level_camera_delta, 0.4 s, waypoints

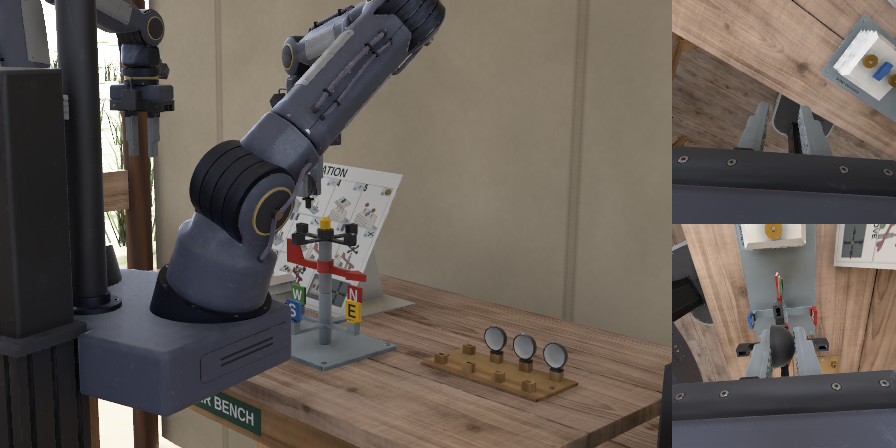R -46 263 1678, 1 100 0, 73 0 68, 20. L -359 218 1846, 0 100 0, 94 0 -35, 31. Base. Camera 533, 0 19 98, 100 0 0

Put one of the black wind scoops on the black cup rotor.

R489517504501500501480 L500500500 B500500500
